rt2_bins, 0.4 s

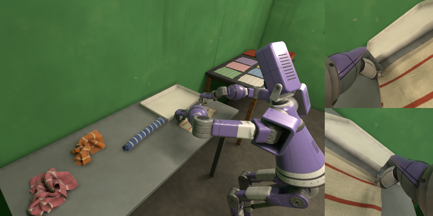R 623 -166 863, 21 0 -98, 98 0 21, 0, tips 14 35 125, 21 50 125, 6 51 126, -13 47 121. L 621 136 862, 21 0 -98, -98 0 -21, 0, tips 17 -38 125, 21 -51 126, 8 -50 127, -13 -47 121. Base. Camera 20 1061 1702, 53 -64 -56, -75 -66 5

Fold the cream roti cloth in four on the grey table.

0 131 128 128 128 128 128 225 125 102 139 130 151 135 127 143 132 128 137 128 132 128 128 129 127 128 234 125 155 140 129 108 135 128 112 132 128 121 128 128 128 128
